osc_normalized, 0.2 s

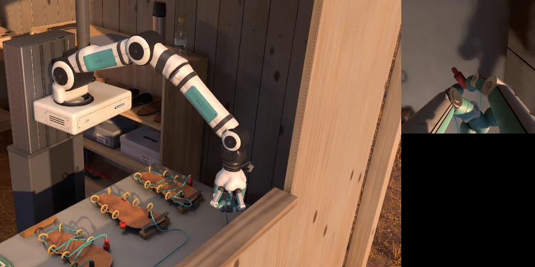R 732 -5 78, 2 -5 -100, 41 -91 5, 37, tips 0 25 107, 8 -3 147, 16 22 108, -16 22 108, -14 -4 149. Base. Camera 1294 -1226 975, -44 79 -43, 86 51 7

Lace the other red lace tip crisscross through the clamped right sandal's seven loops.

[-0.046, -0.101, 0.037, 0.001, -0.001, 0.285, 0.54, 0.000, 0.000, 0.000, 0.000, 0.000, 0.000, 0.000, 0.000, 0.000, 0.000, 0.000, 0.000, 0.000, 0.000, 0.000, 0.000, 0.000, 0.000]
